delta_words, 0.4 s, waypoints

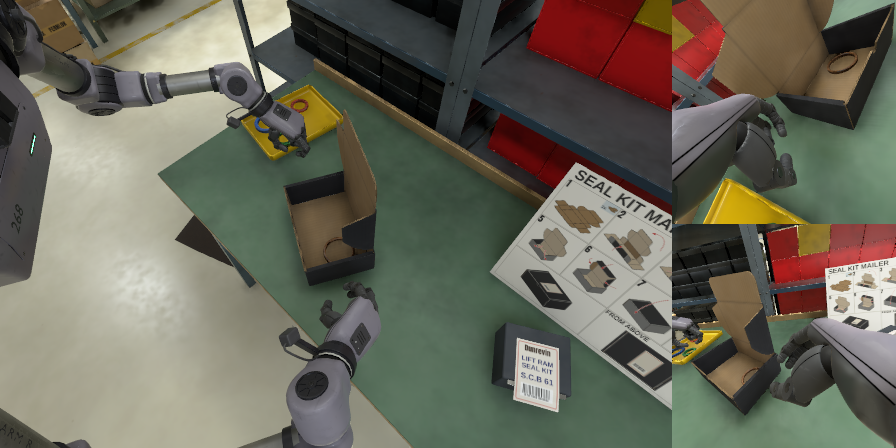R -35 665 249, -31 70 64, 85 -10 52, 29, tips 15 25 124, 23 70 125, 5 69 125, -13 69 122, -33 70 109. L -160 752 686, 4 100 -2, -95 4 30, 13, tips 15 -26 108, 23 -66 109, 5 -43 74, -11 -40 66, -27 -38 59. Base. Camera 841, -5 85 52, 100 6 0

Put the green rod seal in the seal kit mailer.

R right 0 open 1t500500500i500500500m500500500r500500500l500500500 L left 71 down 19 away 145 ccw 18 close 1t500500500i500500500m500500499r500500499l500500500
